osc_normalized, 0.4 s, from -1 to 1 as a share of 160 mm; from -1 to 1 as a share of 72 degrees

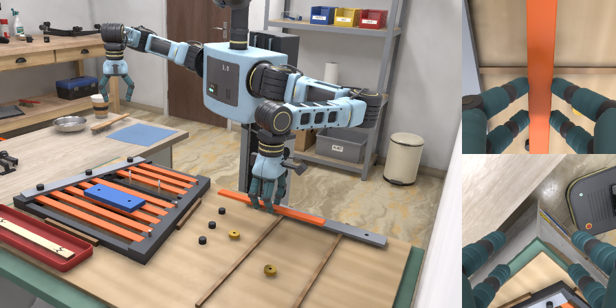R 400 -240 198, 0 0 -100, -94 34 0, 60, tips 19 -38 131, 19 38 131, -19 37 131, -19 -38 131. L 308 497 92, 0 1 -100, 91 41 1, 16, tips 18 17 130, 19 -15 130, -19 -15 131, -19 17 131. Base. Camera 914 1172 587, -54 -75 -38, -82 57 4

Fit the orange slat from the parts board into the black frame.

[0.000, 0.000, 0.000, 0.000, 0.000, 0.000, -0.07, 0.000, 0.000, 0.000, 0.000, 0.000, 0.000, 0.000, 0.000, 0.000, 0.000, 0.000, 0.000, 0.320, -0.575, 0.004, 0.000, 0.000, 0.000, 0.99, 0.000, 0.000, 0.000, 0.000, 0.000, 0.000, 0.000, 0.000, 0.000, 0.000, 0.000, 0.000, 0.000, 0.000, 0.000]
